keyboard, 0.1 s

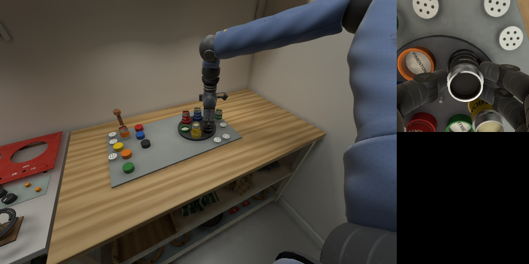R 52 486 671, 0 100 0, -4 0 -100, 33, tips 0 -28 175, 15 29 177, -15 28 177. Base. Camera 1433, 0 64 77, 100 0 0

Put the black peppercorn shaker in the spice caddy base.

> r1 x13 thumb 0 -7 1 index 0 6 1 middle 0 6 1
